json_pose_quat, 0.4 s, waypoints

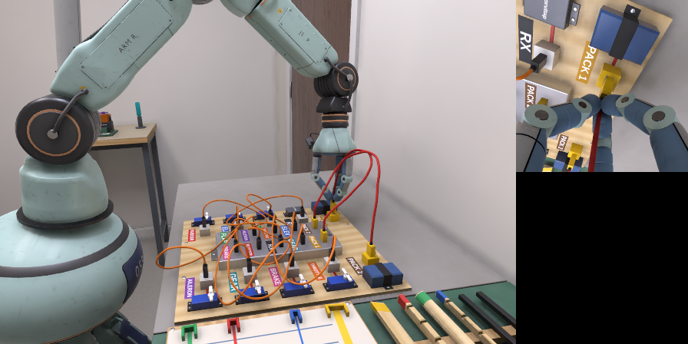R 506 11 71, -6 -21 -98, 98 -19 -2, 3, tips 0 -10 147, 7 4 147, -9 5 148. Base. Camera 227 -670 367, 15 94 -31, 99 -17 -4
{"arm": {"position": [0.506, 0.011, 0.071], "rotation": [0.059, 0.765, 0.634, -0.091], "gripper": 0.003, "thumb": [0.000, -0.010, 0.147], "index": [0.007, 0.004, 0.147], "middle": [-0.009, 0.005, 0.148]}, "base": [0.000, 0.000, 0.000]}

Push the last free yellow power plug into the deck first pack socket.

{"arm": {"position": [0.506, 0.011, 0.073], "gripper": 0.000, "thumb": [0.000, -0.008, 0.147], "index": [0.006, 0.004, 0.146], "middle": [-0.006, 0.004, 0.147]}}
